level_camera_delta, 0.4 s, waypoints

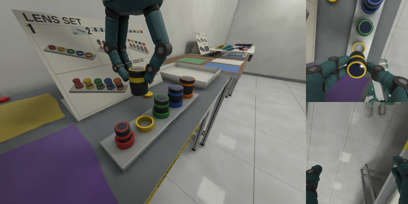R 382 -45 98, 0 100 1, -94 0 34, 126, tips 0 -75 146, 12 74 147, -12 74 147. L -28 57 195, 0 100 1, 87 0 -50, 28, tips 0 24 145, 12 -21 146, -12 -21 147. Base. Head 20 32. Camera 210, 0 53 85, 100 0 0

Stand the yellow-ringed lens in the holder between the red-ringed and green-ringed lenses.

R500500500 L511541498500500500485t500490497i500509497m500508498 B500500500 E499500
